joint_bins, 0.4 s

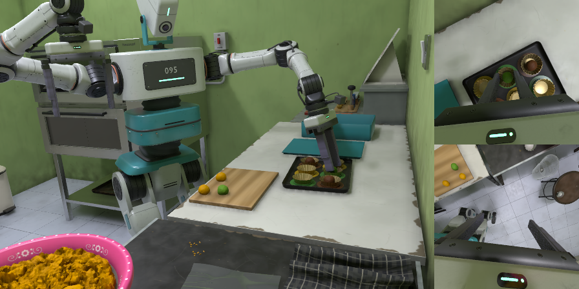R joints 133 70 -99 107 -65 115 -139, 358 -362 293, 0 0 -100, 0 -100 0, 128. L joints 100 38 -116 77 -91 63 -125, 623 291 39, 28 8 -96, 26 -97 0, 41. Torso joints 328. Base. Camera 1327 -592 438, -81 52 -28, 56 83 -7

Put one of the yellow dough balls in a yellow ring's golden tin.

128 128 128 128 128 128 128 255 133 129 130 130 130 133 127 82 128 128 128 128
